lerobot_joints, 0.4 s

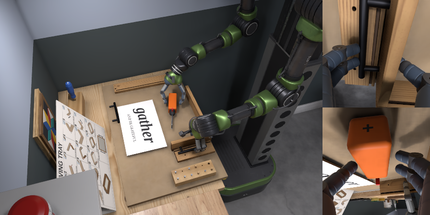R joints -13 -17 102 3 -34 -137, 445 -66 906, 19 54 -82, -94 33 1, 58, tips 0 -38 146, 12 37 147, -12 37 147. L joints 8 -6 98 39 -96 86, 424 201 900, 1 1 -100, 2 -100 -1, 45, tips 0 30 145, 12 -32 145, -12 -32 146. Torso joints 784. Base. Camera 734 798 1951, -16 -62 -77, -96 28 -3
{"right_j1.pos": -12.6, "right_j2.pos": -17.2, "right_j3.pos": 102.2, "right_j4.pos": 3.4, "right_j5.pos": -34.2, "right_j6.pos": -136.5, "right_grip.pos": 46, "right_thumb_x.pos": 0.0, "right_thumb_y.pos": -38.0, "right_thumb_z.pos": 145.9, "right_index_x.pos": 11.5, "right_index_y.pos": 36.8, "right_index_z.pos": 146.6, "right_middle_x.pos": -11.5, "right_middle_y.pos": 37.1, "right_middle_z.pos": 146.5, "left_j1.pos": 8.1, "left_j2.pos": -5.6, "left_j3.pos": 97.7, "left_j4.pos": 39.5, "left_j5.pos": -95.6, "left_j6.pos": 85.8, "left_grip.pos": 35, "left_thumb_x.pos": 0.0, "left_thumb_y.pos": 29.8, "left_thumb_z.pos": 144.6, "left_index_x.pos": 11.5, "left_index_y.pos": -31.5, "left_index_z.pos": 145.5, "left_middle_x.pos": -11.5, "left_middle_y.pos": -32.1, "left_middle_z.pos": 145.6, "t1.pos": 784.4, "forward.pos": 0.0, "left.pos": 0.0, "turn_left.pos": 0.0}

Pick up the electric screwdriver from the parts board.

{"right_j1.pos": -20.7, "right_j2.pos": -11.9, "right_j3.pos": 102.1, "right_j4.pos": -14.7, "right_j5.pos": -50.3, "right_j6.pos": -127.6, "right_grip.pos": 46, "right_thumb_x.pos": 0.0, "right_thumb_y.pos": -37.7, "right_thumb_z.pos": 145.9, "right_index_x.pos": 11.5, "right_index_y.pos": 37.3, "right_index_z.pos": 146.4, "right_middle_x.pos": -11.5, "right_middle_y.pos": 36.9, "right_middle_z.pos": 146.0, "left_j1.pos": 8.3, "left_j2.pos": -5.6, "left_j3.pos": 96.6, "left_j4.pos": 39.8, "left_j5.pos": -95.2, "left_j6.pos": 85.1, "left_grip.pos": 24, "left_thumb_x.pos": 0.0, "left_thumb_y.pos": 3.6, "left_thumb_z.pos": 136.4, "left_index_x.pos": 11.5, "left_index_y.pos": -6.1, "left_index_z.pos": 137.9, "left_middle_x.pos": -11.5, "left_middle_y.pos": -7.0, "left_middle_z.pos": 139.5, "t1.pos": 783.9, "forward.pos": -0.1, "left.pos": -0.1, "turn_left.pos": 0.0}
